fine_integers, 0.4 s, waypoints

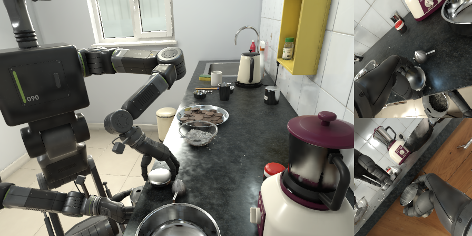R 420 166 853, 3 100 -9, 100 -3 0, 68, tips 16 6 124, 21 88 125, 4 89 125, -12 89 122, -28 89 109. L 453 223 933, 0 0 -100, -56 -83 0, 72, tips 15 -2 124, 22 -89 125, 4 -89 125, -13 -82 121, -28 -84 109. Camera 980 -40 1410, -76 50 -42, 57 82 -6
42024,16560,85338,-12992,-12578,-11920,6784,1553,575,12447,2065,8806,12550,391,8911,12536,-1206,8938,12162,-2786,8944,10915,45294,22290,93349,-29986,9272,-30,7161,1462,-224,12443,2170,-8864,12536,421,-8905,12541,-1275,-8193,12148,-2790,-8366,10890

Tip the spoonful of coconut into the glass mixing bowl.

42991,15565,85318,-12995,-12579,-11920,5363,1587,2770,12260,2030,7605,12550,377,8304,12514,-1250,8621,12170,-2786,8956,10947,45735,17731,92960,-29618,10407,40,5703,1606,-3351,12219,2075,-7070,12433,383,-8029,12466,-1264,-7853,12082,-2789,-8368,10888
